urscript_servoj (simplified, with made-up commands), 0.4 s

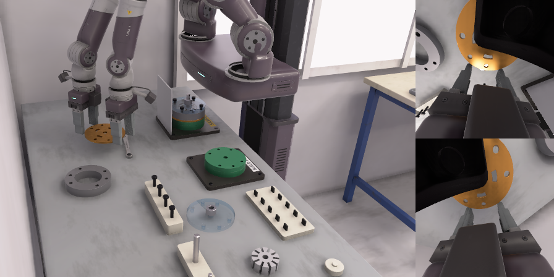R joints -23 52 15 81 -3 32 -108, 488 -13 919, 2 -2 -100, 73 69 0, 57. L joints -18 39 21 105 -4 15 -24, 398 83 916, -1 2 -100, -72 -69 -1, 57. Torso joints 801. Base. Camera 652 1201 1527, -38 -80 -47, -92 40 6
right: servoj([-0.4046, 0.9055, 0.2600, 1.4109, -0.0548, 0.5554, -1.8791])
right: rq_move(101)
left: servoj([-0.3200, 0.6880, 0.3688, 1.8387, -0.0722, 0.2620, -0.4207])
left: rq_move(101)
set_torso([0.801])
set_base([0.000, 0.000, 0.0000])

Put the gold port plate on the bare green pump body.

right: servoj([-0.4235, 0.9075, 0.2611, 1.4120, -0.0129, 0.5595, -1.9116])
right: rq_move(103)
left: servoj([-0.3096, 0.6747, 0.3735, 1.8527, -0.0391, 0.2299, -0.4556])
left: rq_move(103)
set_base([0.000, 0.000, 0.0001])
